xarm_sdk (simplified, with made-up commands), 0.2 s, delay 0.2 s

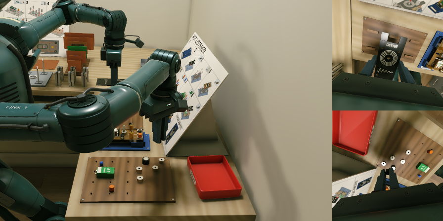R 500 -63 95, 0 1 -100, -77 -63 0, 11. L 368 274 111, 0 0 -100, -1 -100 0, 57. Base. Camera 409 -849 584, 12 88 -46, 99 -9 7
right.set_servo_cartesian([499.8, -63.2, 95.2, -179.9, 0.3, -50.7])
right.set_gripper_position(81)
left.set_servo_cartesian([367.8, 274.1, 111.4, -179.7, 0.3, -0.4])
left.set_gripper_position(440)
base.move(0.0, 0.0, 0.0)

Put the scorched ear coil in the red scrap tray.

right.set_servo_cartesian([568.0, -129.5, 95.1, -180.0, -0.1, -28.1])
right.set_gripper_position(0)
left.set_servo_cartesian([367.9, 274.1, 111.4, -179.7, 0.3, -0.4])
left.set_gripper_position(395)
base.move(-0.1, 0.0, 0.0)
